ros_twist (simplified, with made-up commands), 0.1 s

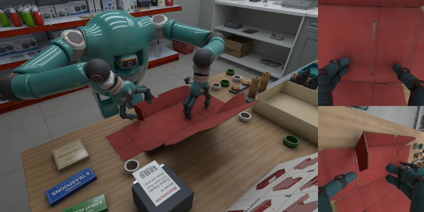R 482 -130 895, 2 57 -82, -7 82 57, 58, tips 0 -38 137, 12 37 139, -12 37 138. L 546 110 818, 2 -1 -100, 0 100 -1, 93, tips 0 55 145, 12 -52 146, -12 -57 147. Base. Camera 1023 -424 1335, -67 47 -58, 58 82 -2

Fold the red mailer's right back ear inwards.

right_twist: {linear: {x: 0.184, y: -0.084, z: -0.015}, angular: {x: 0.10, y: -0.27, z: 0.22}}
right_gripper: {position: 0.059}
right_thumb: {thumb_x: 0.000, thumb_y: 0.000, thumb_z: 0.000}
right_index: {index_x: 0.000, index_y: 0.000, index_z: 0.000}
right_middle: {middle_x: 0.000, middle_y: 0.000, middle_z: 0.000}
left_twist: {linear: {x: 0.000, y: 0.000, z: 0.000}, angular: {x: 0.00, y: 0.00, z: 0.00}}
left_gripper: {position: 0.093}
left_thumb: {thumb_x: 0.000, thumb_y: 0.000, thumb_z: 0.000}
left_index: {index_x: 0.000, index_y: 0.000, index_z: 0.000}
left_middle: {middle_x: 0.000, middle_y: 0.000, middle_z: 0.000}
cmd_vel: {linear: {x: 0.000, y: 0.000}, angular: {z: 0.00}}
